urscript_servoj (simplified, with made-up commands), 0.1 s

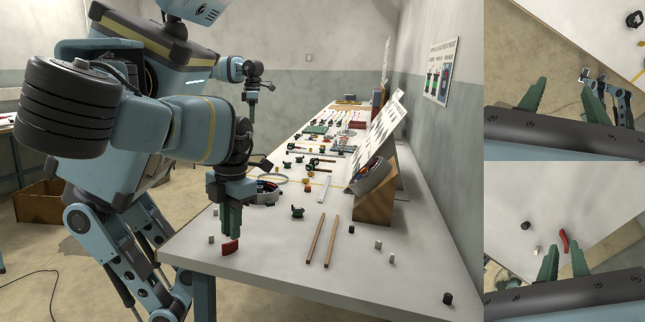R joints 117 73 -111 141 74 -77 20, 317 -293 53, 0 0 -100, 76 -65 0, 20. L joints 110 110 -79 136 -84 93 -146, 265 464 170, -1 0 -100, 12 -99 0, 58. Torso joints 415. Base. Camera 433 -896 385, -15 95 -28, 99 15 0
right: servoj([2.0369, 1.2758, -1.9442, 2.4550, 1.2937, -1.3404, 0.3412])
right: rq_move(210)
left: servoj([1.9218, 1.9127, -1.3802, 2.3729, -1.4710, 1.6171, -2.5532])
left: rq_move(121)
set_torso([0.415])
set_base([0.000, 0.000, 0.0000])

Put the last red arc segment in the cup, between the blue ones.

right: servoj([1.9986, 1.2737, -1.9601, 2.4381, 1.2473, -1.3100, 0.3369])
set_base([0.000, 0.000, 0.0004])
